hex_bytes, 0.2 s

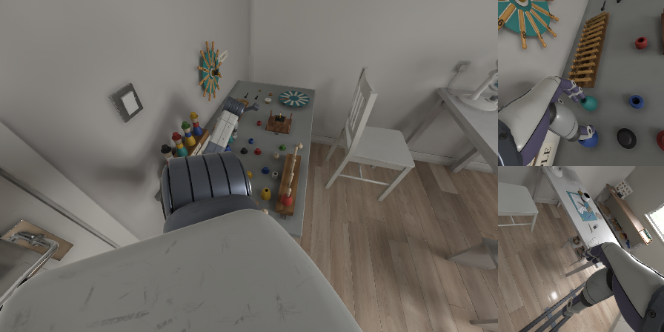R 517 194 174, 0 100 0, 94 0 33, 96, tips 15 -12 123, 21 106 124, 4 106 125, -13 107 122, -28 104 102. L -83 574 724, 0 100 0, 38 -1 -92, 55, tips 15 -12 125, 24 -82 125, 6 -82 125, -10 -40 66, -22 -39 60. Base. Head 71 48. Camera 1435, 0 75 67, 100 0 0

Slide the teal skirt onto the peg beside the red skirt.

8008008008008008000008008008008008008008008008008008008008008008007DB6D78588017FB65A6E1800800800800800800800800800800800800800800800800800800800800
